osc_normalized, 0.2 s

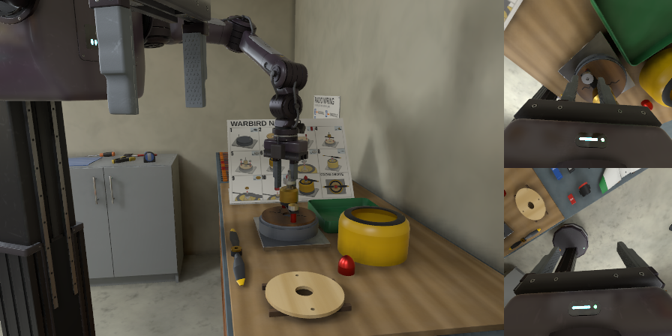R 420 -292 370, 0 0 -100, 0 -100 0, 110. L 402 319 129, 0 0 -100, 93 -37 0, 36. Base. Camera 592 -578 374, -29 93 -21, 95 30 -1

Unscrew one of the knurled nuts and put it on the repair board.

[0.000, 0.000, 0.000, 0.000, 0.000, 0.000, -1.00, 0.001, -0.003, -0.018, 0.007, 0.013, -0.112, 0.34, 0.000, 0.000, 0.000]
